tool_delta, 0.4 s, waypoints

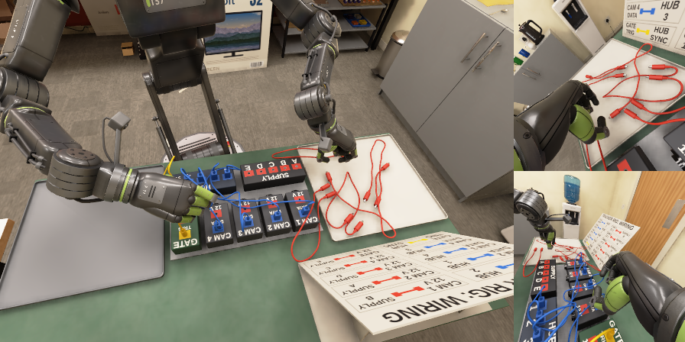R -87 451 242, 47 83 31, 85 -32 -41, 11, tips 17 29 106, 17 66 108, 6 44 74, -10 40 66, -21 39 60. L 246 549 414, 0 100 -3, -100 0 -3, 14, tips 17 -26 106, 17 -67 108, 6 -44 74, -10 -40 66, -22 -39 59. Base. Camera 625, 4 82 56, 100 -5 0

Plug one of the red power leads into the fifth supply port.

R500500500500500500501t500500500i500500500m500500500r500500500l500500500 L493491506500496492499t500499500i500501500m500500500r500500500l500500500 B500500500
